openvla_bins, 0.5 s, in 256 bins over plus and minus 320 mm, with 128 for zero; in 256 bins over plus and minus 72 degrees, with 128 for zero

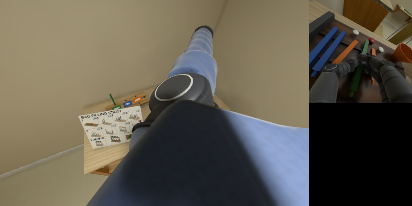R 425 -38 1076, 20 98 8, -78 21 -59, 0, tips 0 -14 176, 15 5 176, -15 14 178. Base. Head -68 52. Camera 869, 0 -61 -79

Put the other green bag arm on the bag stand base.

128 123 122 128 128 128 0 128 129 128 128 127 127 128 128 128 128 128 128 128 128
